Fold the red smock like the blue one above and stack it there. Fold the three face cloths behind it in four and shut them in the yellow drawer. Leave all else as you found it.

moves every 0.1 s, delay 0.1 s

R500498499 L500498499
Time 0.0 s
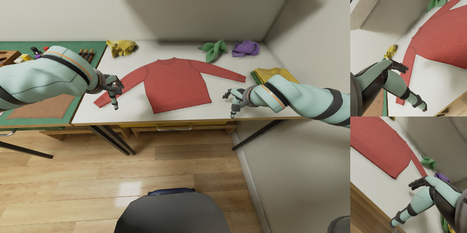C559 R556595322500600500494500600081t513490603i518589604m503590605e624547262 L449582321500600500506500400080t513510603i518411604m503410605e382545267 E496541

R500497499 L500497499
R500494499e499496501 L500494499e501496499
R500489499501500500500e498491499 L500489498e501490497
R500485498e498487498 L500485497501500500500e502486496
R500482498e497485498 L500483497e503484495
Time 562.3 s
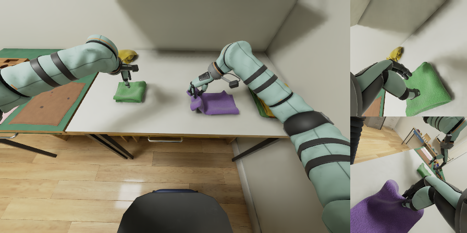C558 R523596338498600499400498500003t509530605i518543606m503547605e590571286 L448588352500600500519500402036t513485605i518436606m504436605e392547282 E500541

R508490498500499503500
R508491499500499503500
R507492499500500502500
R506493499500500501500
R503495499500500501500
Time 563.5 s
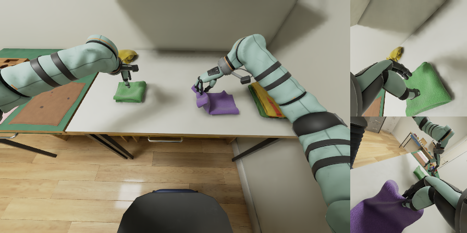C558 R529591338492600499400492499003t509530604i518543606m503547605e595570284 L448588352500600500519500402036t513485605i518436606m504436605e392547282 E500541

R512497498501500502500t510543473
R513497499500500502500
R513497499500500502500
R513497499500500502500
R514497499500499502500
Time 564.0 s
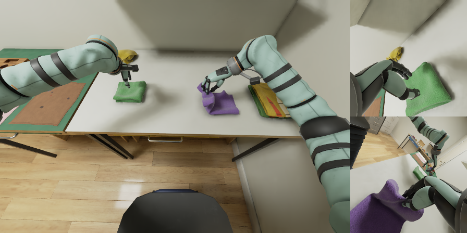C558 R535590338488599500401488500003t509530604i518544606m503547606e599570281 L448588352500600500519500402036t513485605i518436606m504436605e392547282 E500541

R514498499500500502500
R513499499500500502500
R513500499
R512502498
R512503498
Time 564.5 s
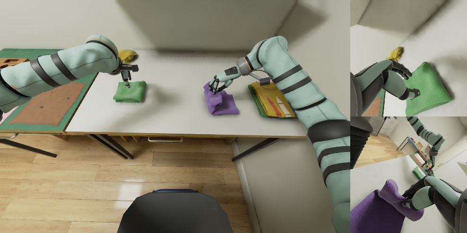C558 R543590338485599500401485499003t509530604i518544606m503547606e603570278 L448588352500600500519500402036t513485605i518436606m504436605e392547283 E500541

R512504499
R512504499
R511505499
R511506499
R511506499
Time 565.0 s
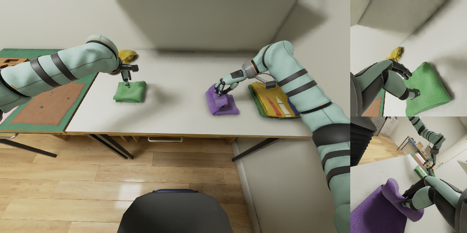C558 R549594338485599500401485499003t509530604i518544606m503547606e605571276 L448588352500600500519500402036t513485605i518436606m504436605e392547283 E500541

R510506499500500498500
R509507499
R508508498500500498500
R507508498500500497500
R506506499
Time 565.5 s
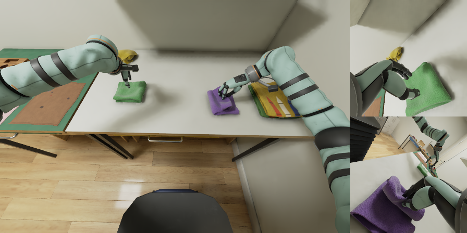C558 R555599338488599500401488500003t509530604i518544606m503547606e607572274 L448588352500600500519500402036t513485605i518436606m504436605e392547283 E500541

R505504499501500498500
R502502499
hold
R500499499
hold
Rt510542474
R499497499t507529487i498485492m501495496
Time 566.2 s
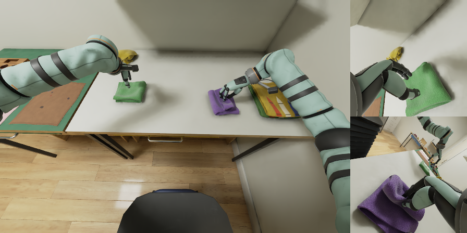C558 R557601338491600501400491500003t509530605i518544606m503547606e607573273 L448588352500600500519500402036t513485605i518436606m504436605e392547283 E500541

R499495499500499499500t504496500i500512501m500516501
R499495499499499498500t504472501i499528501m500530500
R498494499499500497500t504466500i499533499m500529500
R498494499500500496500t503469498i499529497m500521498
R498494499500500495500t501487498i500514498m500508499
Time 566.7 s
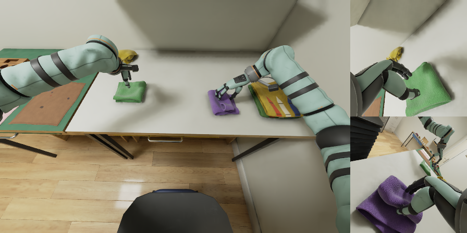C558 R556599338494600500400494499055t512506606i518572607m503575606e607571274 L448588352500600500519500402036t513485605i518436606m504436605e392547283 E500541

R497494499500500494500t500497499i500504499
R497495499500500494500
R498495499500500494500
R498495499501500494500t500501500
R497495498500500494500
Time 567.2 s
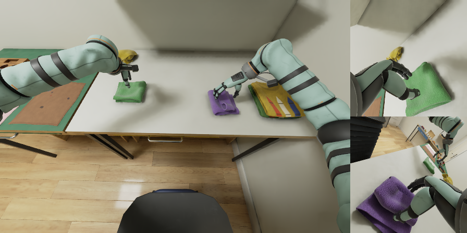C558 R555597338506600500400506499068t513499604i517580605m503580605e606568277 L448588352500600500519500402036t513485605i518436606m504436605e392547283 E500541

R497495498500500494500
R498496499500500494500
R498496499500500494500
R498496499500500495500
R499496499500500497500
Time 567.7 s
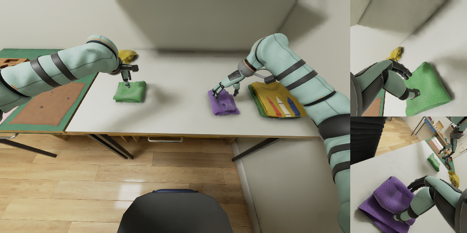C558 R554595338518598499402518499067t513500604i517580605m503580605e605563279 L448588352500600500519500402036t513485605i518436606m504436605e392547283 E500541

R499497499500500498500
hold
hold
R501502498
R502505498
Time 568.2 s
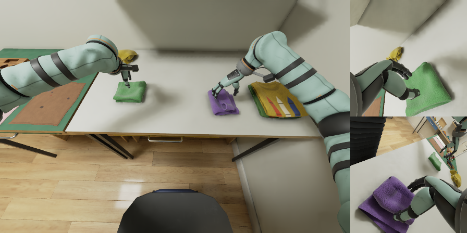C558 R554596338520598499402520499067t513500604i517580605m503580605e604563280 L448588352500600500519500402036t513485605i518436606m504436605e392547283 E500541

R503507499501500499500
R504508499501500498500
R505508499
R507506499
R509503498
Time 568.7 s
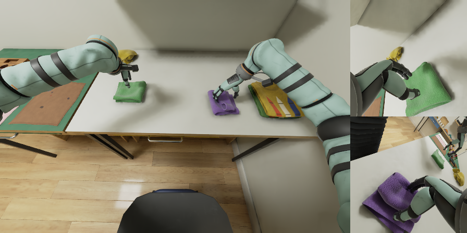C558 R557600338521598500402521499067t513500604i517580605m503580605e605565278 L448588352500600500519500402036t513485605i518436606m504436605e392547283 E500541

R511501498
R512498499
R512495499
R511493499
R510492499
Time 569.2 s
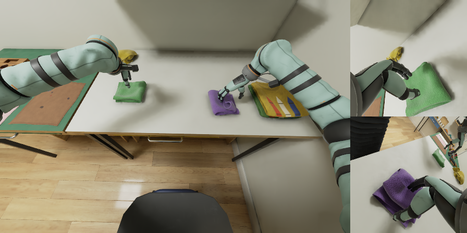C558 R563600338521598500402521499067t513500604i517580605m503580605e607565276 L448588352500600500519500402036t513485605i518436606m504436605e392547283 E500541

R510491499
R510491499
R510491499
R510491499
R510493499
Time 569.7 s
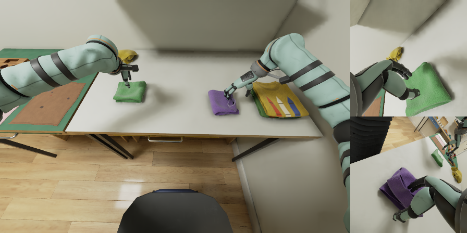C558 R569596338521598500402521499067t513500604i517580605m503580605e610562275 L448588352500600500519500402036t513485605i518436606m504436605e392547283 E500541

R511494499
R512495499
R512496499
R512497499
R511496499
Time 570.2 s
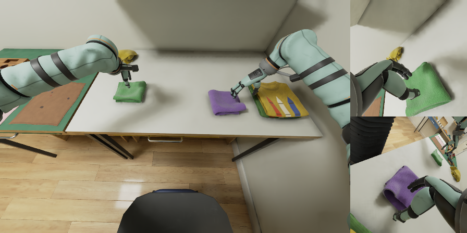C558 R575594338521598500402521499067t513500604i517580605m503580605e612560273 L448588352500600500519500402036t513485605i518436606m504436605e392547283 E500541

R510494498
R509492498
R508491499
R507491499
R506491499
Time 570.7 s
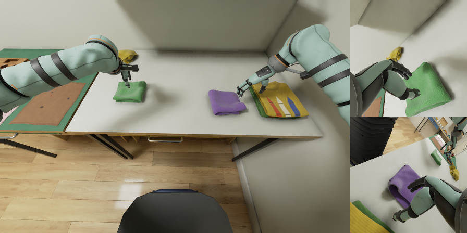C558 R581591338521598500402521499067t513500604i517580605m503580605e614557272 L448588352500600500519500402036t513485605i518436606m504436605e392547283 E500541

R505492499
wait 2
R500498499
hold
R499498498t500504500i500496500m500497500
R495496497500503501500t500509500i500490500m500492500
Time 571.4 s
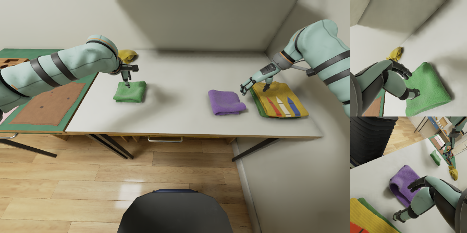C558 R582589338521598500402521499067t513500604i517580605m503580605e614556272 L448588352500600500519500402036t513485605i518436606m504436605e392547283 E500541

R492493497500506504500t500513500i500487500m500488500
R490491497500510506500t500512500i500488500m500488500
R488490496499513508500t500504500i500495500m500495500e502506496
R487489495499513509500t500503500i500496500m500495500
R486489495500514509500t500502500m500498500
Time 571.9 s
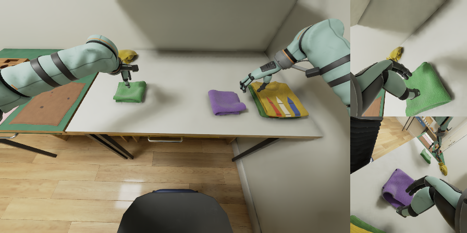C558 R577585336511599496402511516041t513512604i517566605m503567605e616557270 L448588352500600500519500402036t513485605i518436606m504436605e392547283 E500541

R485488495500514509500t501515498i500489499m500494499
R485489494499514509500t500501500i500499500m500499500
R486489495499514509500t500512498i500492499m500495499
R486489495500513509500t499494501i500505501m500501501
R486489495500514509500m500501500
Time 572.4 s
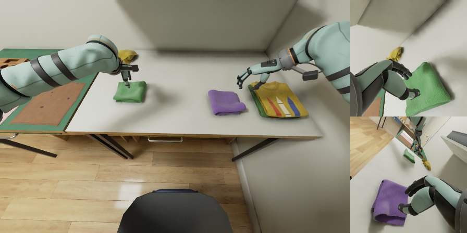C558 R568580334493600495409496542026t513521604i517559605m503562605e619558265 L448588352500600500519500402036t513485605i518436606m504436605e392547283 E500541

R486489494499514509500
R485489494499513509500t500497500
R485489495500514509500
R486490494499514509500
R486491494498513509500
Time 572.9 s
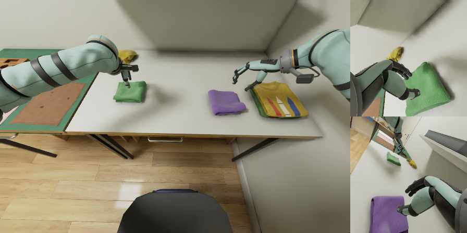C558 R560574332475597498426482565036t513515604i517564606m503564605e623558259 L448588352500600500519500402036t513485605i518436606m504436605e392547283 E500541

R486493494496512510500
R485494494494511511500
R485494494493510511500
R486495493493510510500
R486496493493511510500
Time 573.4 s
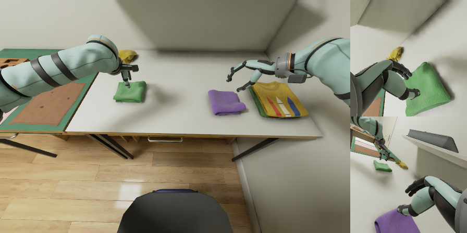C558 R551571329457590496446478581036t513515604i517564606m503564605e625557255 L448588352500600500519500402036t513485605i518436606m504436605e392547283 E500541

R485496493493511511500
R485495493494510511500
R486495493494510510500
R486496493493510510500
R485496493493511511500
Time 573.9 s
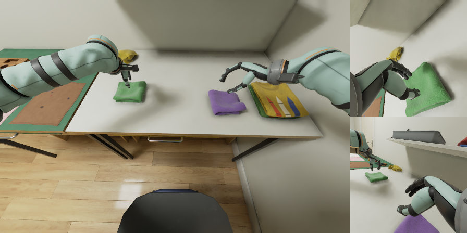C558 R542569325437578496471481594036t513515604i517564606m503564605e626556253 L448588352500600500519500402036t513485605i518436606m504436605e392547283 E500541

R485496493493511511500
R486495493493510511500
R486496493493510510500
R485497492493511510500
R485496493493511510500
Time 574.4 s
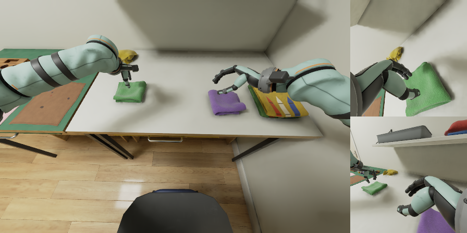C558 R533567322423563501494491599036t513515604i517564606m503564605e626558253 L448588352500600500519500402036t513485605i518436606m504436605e392547283 E500541

R487496493494510510500
R488496494495508509500
R490496495496506506500
R495497497498504503500
hold
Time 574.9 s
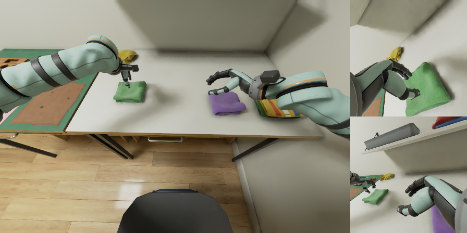C558 R528566320415553507508500600036t513515604i517564606m503564605e624562255 L448588352500600500519500402036t513485605i518436606m504436605e392547283 E500541

hold
hold
B505505500
B515514500
B525522499
B533529499
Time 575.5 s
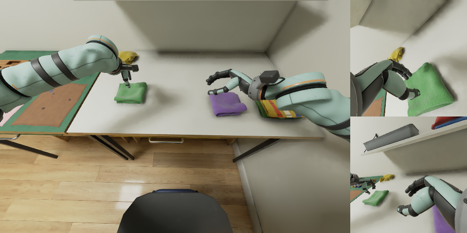C557 R527566321415552508509499600036t513515604i517564606m503564605e622563258 L447587353499600500519501402036t513485605i518436606m504436605e391547285 E500541

B539536499
B543539498
B544540498
B543538499
B538534499
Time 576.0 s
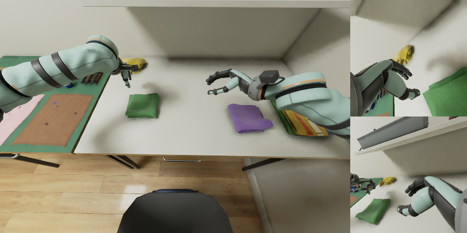C558 R528566320415553507509500600036t513515604i517564606m503564605e622563258 L448588352500600500519500402036t513485605i518436606m504436605e391547285 E500541

B531529499
B523521499
B513512500
hold
R503498496
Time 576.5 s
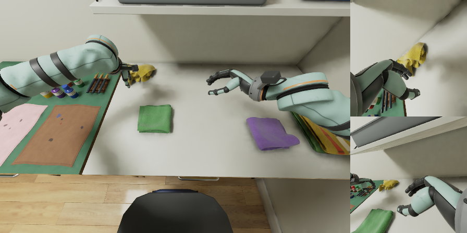C558 R528566319415553507509500600036t513515604i517564606m503564605e625562254 L448588351500600499519499402036t513485605i518436606m504436605e393546281 E500541

hold
hold
hold
hold
hold
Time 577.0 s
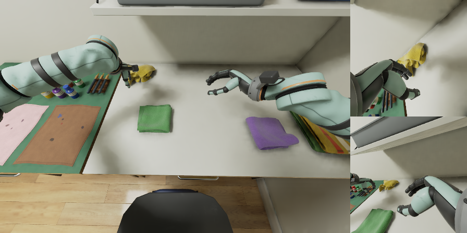C558 R528566320415553507509500600036t513515604i517564606m503564605e624563256 L448588352500600500519500402036t513485605i518436606m504436605e392547283 E500541

hold
L499498499501503501500
L498500500502507501500
L498500501503511501500
L497499500503513502500
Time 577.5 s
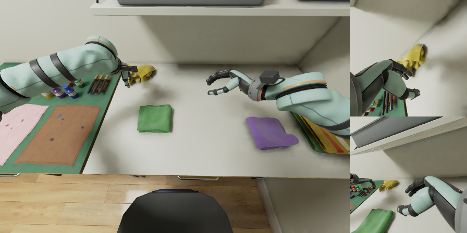C558 R528566320415552508509500600036t513515604i517564606m503564605e624563256 L447588352499600501514501401036t513485605i518436606m504436605e391547282 E500541

L496499500504514502500
L497499501504515502500
L497500501504515502500
L497500500504514502500
L497500500504514502500
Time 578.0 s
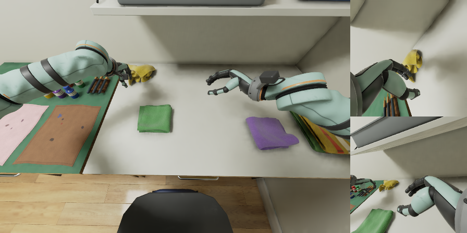C558 R528566320415552508509500600036t513515604i517564606m503564605e624563256 L446589354496600509486508401036t513485605i518436606m504436605e387549278 E500541

L497499501504515502500
L497499501503515502500
L496499501503514502500
L496500500504514502500
L497500500504515502500
